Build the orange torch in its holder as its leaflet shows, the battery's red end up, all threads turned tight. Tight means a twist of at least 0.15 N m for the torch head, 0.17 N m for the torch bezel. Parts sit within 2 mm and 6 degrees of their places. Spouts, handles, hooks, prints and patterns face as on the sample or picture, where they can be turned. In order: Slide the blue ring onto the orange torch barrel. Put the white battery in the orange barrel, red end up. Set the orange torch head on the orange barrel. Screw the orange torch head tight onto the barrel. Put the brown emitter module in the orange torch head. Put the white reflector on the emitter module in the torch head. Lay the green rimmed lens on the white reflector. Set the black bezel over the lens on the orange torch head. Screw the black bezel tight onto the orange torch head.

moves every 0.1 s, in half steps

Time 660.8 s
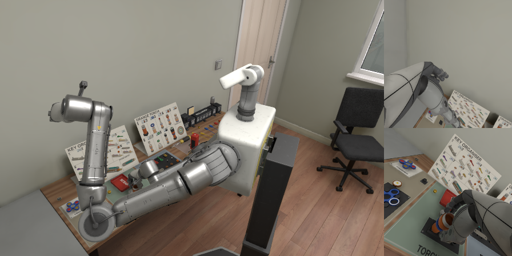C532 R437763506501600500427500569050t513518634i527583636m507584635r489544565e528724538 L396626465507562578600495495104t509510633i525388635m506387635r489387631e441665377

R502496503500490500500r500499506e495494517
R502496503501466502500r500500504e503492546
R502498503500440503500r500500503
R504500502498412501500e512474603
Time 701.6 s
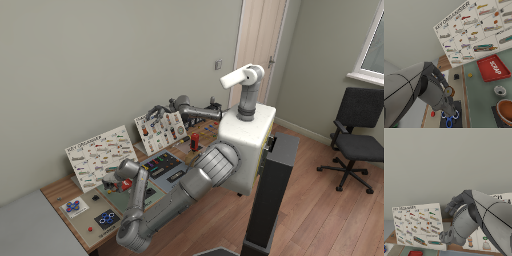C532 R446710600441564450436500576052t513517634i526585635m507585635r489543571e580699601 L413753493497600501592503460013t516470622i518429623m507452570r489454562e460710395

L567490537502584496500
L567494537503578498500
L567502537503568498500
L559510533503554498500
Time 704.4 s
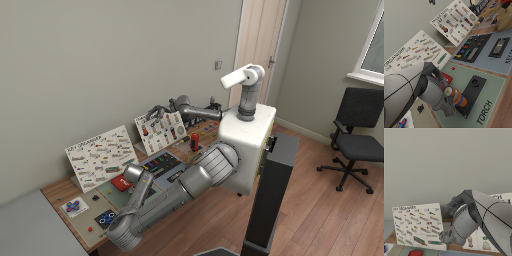C532 R446710600441564451436500577052t513517634i526585635m507585635r489543571e580699601 L437760506500600503534502406013t516470621i518429623m507452570r489454562e454702393

L502498499
hold
hold
hold
hold
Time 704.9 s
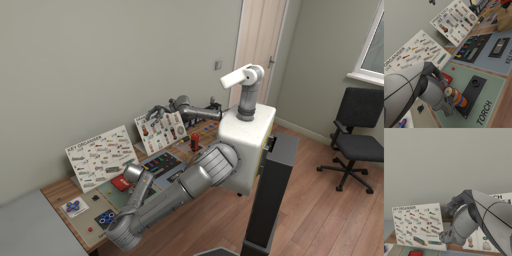C532 R446710600441564451436500577052t513517634i526585635m507585635r489543571e579699601 L437760506500600502534502406013t516470622i518429623m507452570r489454562e454702394

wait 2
L500498497
L500496497
hold
L500498497
L502502496
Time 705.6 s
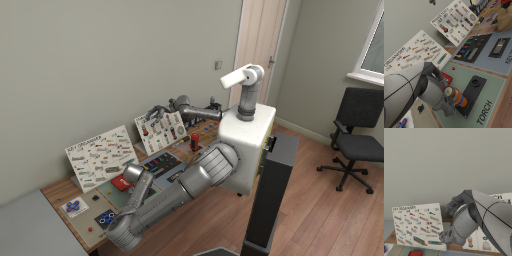C532 R446710600441564451436500577052t513517634i526585635m507585635r489543571e580699601 L437760506500600502534502406013t516470622i518429624m507452570r489454562e454702393

L502506496
L502508496
L500508497
L502498499
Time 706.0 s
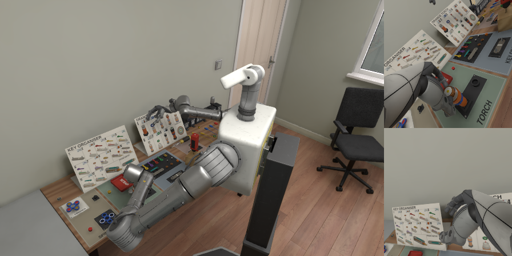C532 R446710600441564451436500577052t513517634i526585635m507585635r489543571e580699601 L437760506500600503534502406013t516470621i518429623m507452570r489454562e454702393

hold
hold
hold
hold
hold
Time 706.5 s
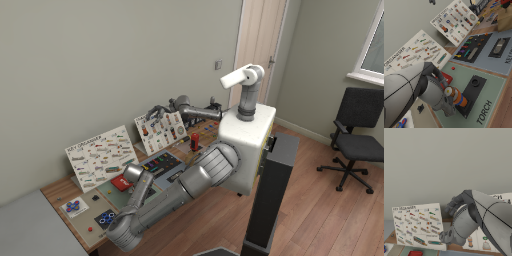C532 R446710600441564451436500577052t513517634i526585635m507585635r489543571e580699601 L437760506500600502534502406013t516470622i518429623m507452570r489454562e454702393

Lt500498500i500502500
Lt500500499i500501500
Lt500501500i500499500
Lt500501500
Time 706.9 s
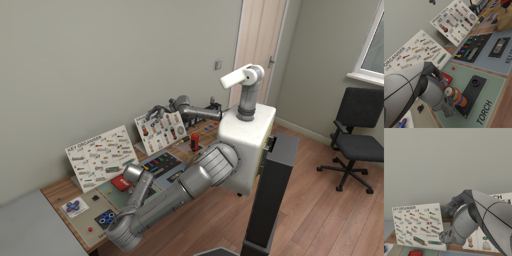C532 R446710600441564451436500577052t513517634i526585635m507585635r489543571e580699601 L437760506500600502534502406015t516471622i518428624m507452570r489454562e454702393

Lt500501500i500499499
Lt500501500i500499499
L500498497t499505500i499495500m500500501r500500501
Li499494500m500501505r500501505
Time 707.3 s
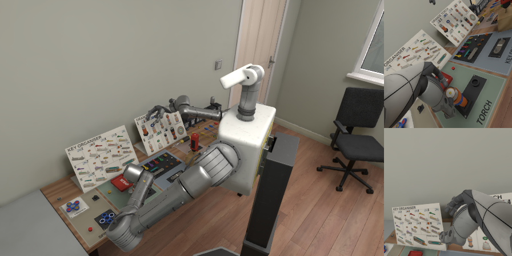C532 R446710600441564451436500577052t513517634i526585635m507585635r489543571e580699601 L437760506500600502534502406020t516474622i517424623m507452570r489454563e454702393

Lm500500507r501502507
Lm500500507
Lm500500505r500501504
Lm500500503
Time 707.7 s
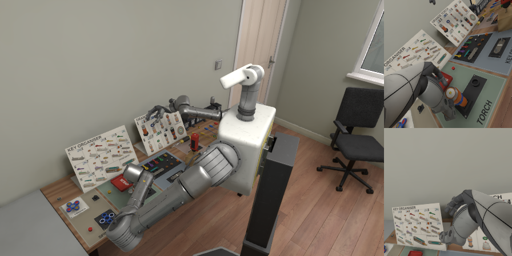C532 R446710600441564451436500577052t513517634i526585635m507585635r489543571e580699601 L437760506500600502534502406023t515476622i517421623m507453578r489457569e454702393

L502492499502500499500t500503500i500498500m500500502
L502482499502502496500r500500501
L497478500503506490500i500499500
L495484504506510482500
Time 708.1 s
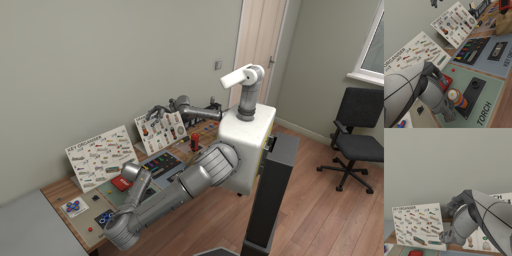C532 R446710600441564451436500577052t513517634i526585635m507585635r489543571e580699601 L436757506504600504533502406027t515479622i517419623m507453580r489457571e452699393

L490496510507514474500
L485508514508520465500
L480516516506528465500e457448549
L478522520504540469500e468470573
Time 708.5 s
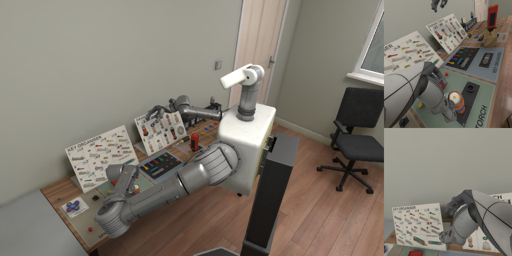C532 R446710600441564451436500577052t513517634i526585635m507585635r489543571e579699601 L434760510529596505515501401027t515479621i517420623m507453580r489457571e444689398

L482522522502552480500e480488597
L488526520502564496500t500500502
L489536521503568510500
L489542524504566522500
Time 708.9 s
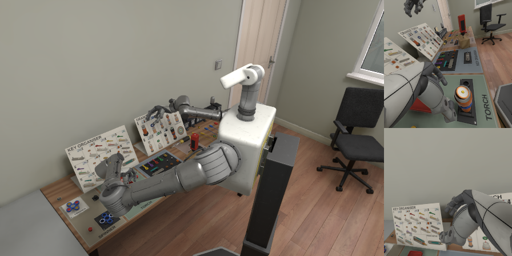C532 R446710600441564451436500577052t513517634i526585635m507585635r489543571e579699601 L431765513531595494476502403027t515480622i517420623m507453580r489457571e442688418

L485538520509558528500
L487538515512548529500
L490538510513540526500
L492534506513530523500
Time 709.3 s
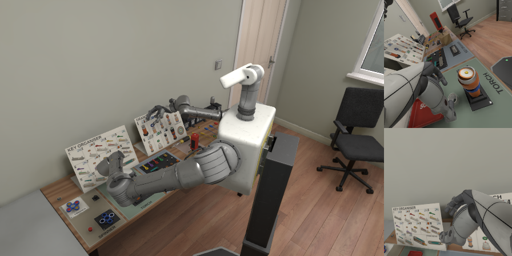C532 R446710600441564451436500577052t513517634i526585635m507585635r489543571e580699601 L426775518508600495440501420027t515479622i517420623m507453580r489457571e445691432

L494528505511522517500
L496520501509514511500
L499512498506508508500
hold
